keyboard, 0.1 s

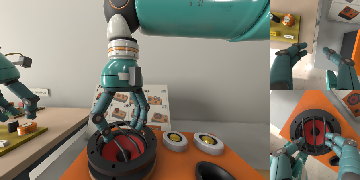R -26 116 186, -2 100 -1, 78 2 62, 52, tips 0 -35 145, 12 34 147, -12 34 147. L -297 94 218, -3 95 30, 100 4 -1, 40, tips 0 29 146, 12 -28 147, -12 -28 147. Base. Camera 293, 0 15 99, 100 0 0

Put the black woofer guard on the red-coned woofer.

R> f1 x15
